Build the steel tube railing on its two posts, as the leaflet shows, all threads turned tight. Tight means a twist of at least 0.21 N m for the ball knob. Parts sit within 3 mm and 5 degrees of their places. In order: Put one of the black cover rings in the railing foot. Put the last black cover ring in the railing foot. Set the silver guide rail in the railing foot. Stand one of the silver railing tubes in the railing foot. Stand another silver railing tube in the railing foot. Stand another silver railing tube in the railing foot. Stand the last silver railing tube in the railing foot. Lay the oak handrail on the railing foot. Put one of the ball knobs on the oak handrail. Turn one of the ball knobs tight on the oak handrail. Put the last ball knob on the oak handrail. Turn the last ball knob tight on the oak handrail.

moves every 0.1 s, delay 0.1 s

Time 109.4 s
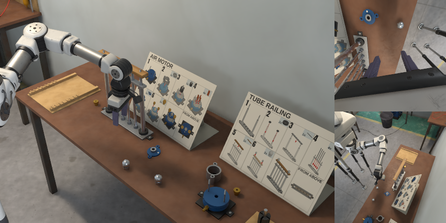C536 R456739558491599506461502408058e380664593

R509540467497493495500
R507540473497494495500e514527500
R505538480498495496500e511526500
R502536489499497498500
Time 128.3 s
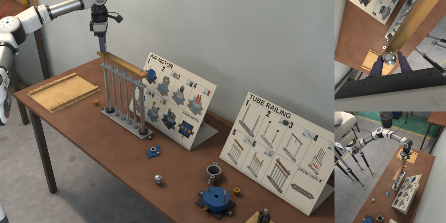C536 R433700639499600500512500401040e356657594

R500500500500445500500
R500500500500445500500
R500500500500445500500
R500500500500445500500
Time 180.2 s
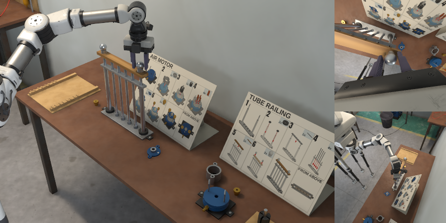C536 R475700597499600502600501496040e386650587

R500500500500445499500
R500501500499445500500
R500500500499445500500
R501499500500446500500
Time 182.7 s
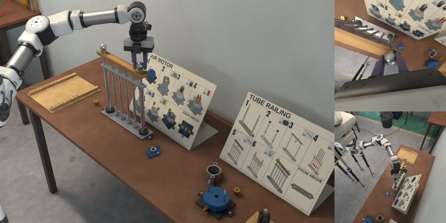C536 R475700596500600501596501473031e386654588

R500500501501555500500
R500500502501555500500
R500500502501555501500
R500500501501555501500
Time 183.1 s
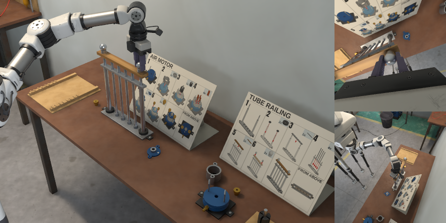C536 R475700596500600501546501411031e386657590

R500500501501555500500
R500500501501555500500
R500500501501554500500
R500500501501554500500
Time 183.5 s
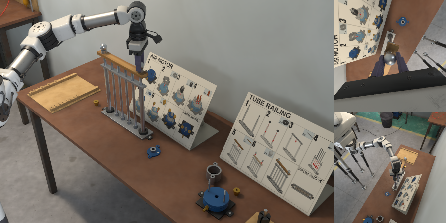C536 R475700596500600501467501405031e387660590

R500500501501555500500
R500500501501555500500
R500500501501555500500e499495499
R500500501501555500500
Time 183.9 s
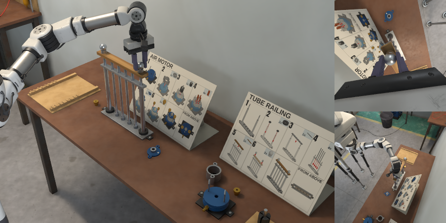C536 R475700596499600501409500459031e388663591

R500500501501554500500
R500500501500554500500
R500500501500555500500
R499500501500555500500
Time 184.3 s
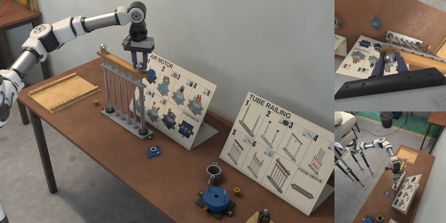C536 R475700596500600501407499537031e387663591

R499500501501555500500
R499500501501551500510
R499500501501532501509
hold
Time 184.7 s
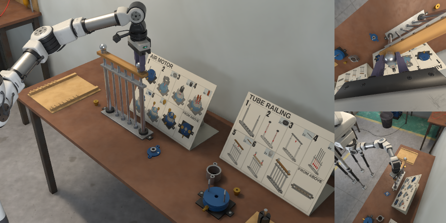C536 R476700596500600501458499591031e388665591

hold
R500500500500500500500
hold
hold
hold
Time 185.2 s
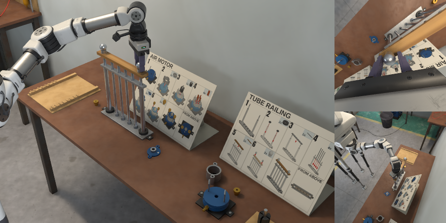C536 R475700597499600501462499592040e388665591

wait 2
R500500500500478500500e496484497
R500500500500455500500
R500499500500446500500
R500500500500445499500
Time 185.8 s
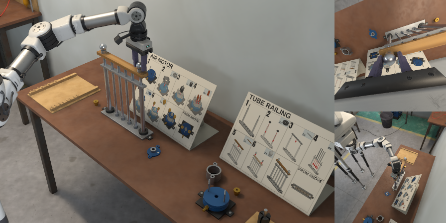C536 R475700597499600502421498561040e387660590

R500500500500445499500
R500499500500445499500
R500500499499446500500
R500500500499446500500e500497499
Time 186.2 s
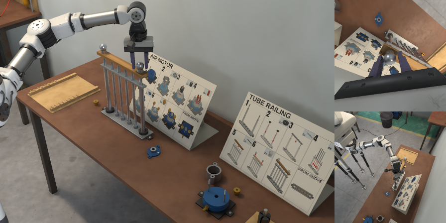C536 R475700597499600502400500494040e386657590

R501500500500445499500
R500500500500445499500
R500500500500446500500
R500500500500446500500
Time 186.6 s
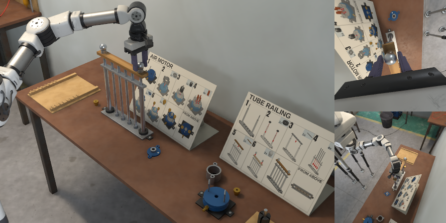C536 R475700597500600501435501424040e386655589

R500500499500445499500
R500500500500445499500
R500500500499446500500
R500500500499446500500e500497498
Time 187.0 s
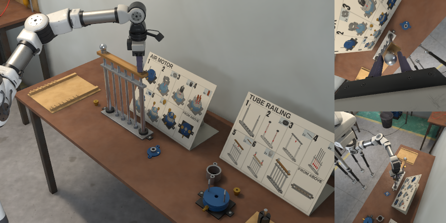C536 R475700597499600502511502401040e385652588

R500500500500445499500e500502501
R500500500500445499500e500506503
R500500500500446500500
R500500500500446500500
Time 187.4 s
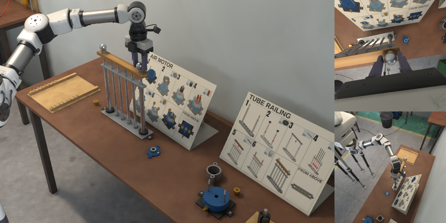C536 R475700597500600501580501439040e385652588

R500499500500445500500e500501500
R500500500500445500500
R500501500500445500500e500499499
R500500500500446499500e500503502
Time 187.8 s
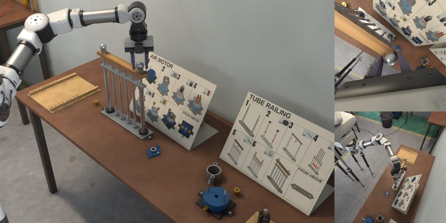C536 R475700597499600501599501516040e386651587

R500500500500446499500
R500500500499445500500e500497499
R500500500499445500500
R500500500500449500500
